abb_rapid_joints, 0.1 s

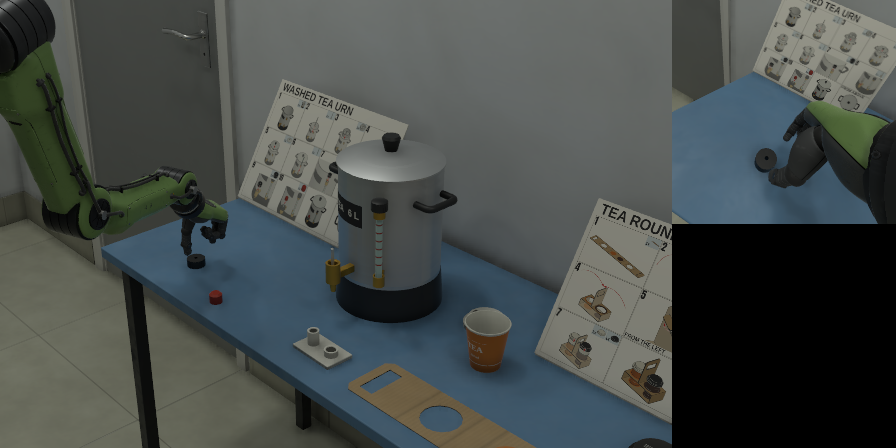R joints 12 -1 69 -42 20, 563 -127 58, 6 23 -97, 96 -27 0, 33, tips 15 13 124, 15 80 125, 6 43 74, -10 40 66. Torso joints 838. Base. Camera -993 -1206 1026, 80 40 -44, 44 -90 -1
MoveAbsJ [12.0,-1.4,69.4,-42.3,20.3], vmax, fine, tool0;
g_MoveTo 33.3;
Set_thumb [14.9,13.5,124.2];
Set_index [14.6,80.2,125.2];
Set_middle [6.2,43.3,74.2];
Set_ring [-9.9,40.0,65.7];
Set_torso [837.7];
Set_base [0.0,0.0,0.0];

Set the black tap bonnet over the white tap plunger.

MoveAbsJ [13.9,-2.0,62.5,-37.4,19.3], vmax, fine, tool0;
g_MoveTo 33.2;
Set_thumb [15.0,13.5,124.2];
Set_index [14.6,80.3,125.2];
Set_middle [6.2,43.2,74.2];
Set_ring [-9.9,40.0,65.8];
Set_base [0.1,0.0,0.0];
